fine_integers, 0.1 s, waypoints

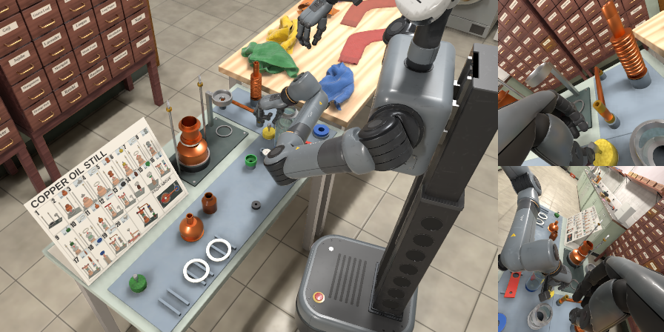R 365 -297 1119, 0 0 -100, 67 74 0, 9, tips 17 34 123, 25 60 124, 6 59 125, -13 40 67. L 461 -167 869, 7 1 -100, -100 -6 -7, 24, tips 17 -26 124, 25 -67 124, 6 -67 124, -13 -40 67. Base. Camera 141 992 1956, 22 -63 -74, -95 -32 0
36494,-29694,111911,11263,29289,26,928,1724,3376,12330,2464,5963,12443,560,5945,12472,-1308,4000,6671,46096,-16706,86859,-22496,21196,-706,2411,1715,-2620,12391,2534,-6693,12439,560,-6670,12439,-1308,-4003,6685,0,0,0

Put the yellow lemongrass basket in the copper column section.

36426,-29652,111981,11356,29243,61,913,1720,3308,12333,2455,6042,12493,560,5842,12378,-1327,3995,6610,46096,-16706,84459,-22413,21200,-645,2390,1725,-2628,12392,2516,-6701,12437,560,-6652,12463,-1308,-3989,6730,7,0,-6
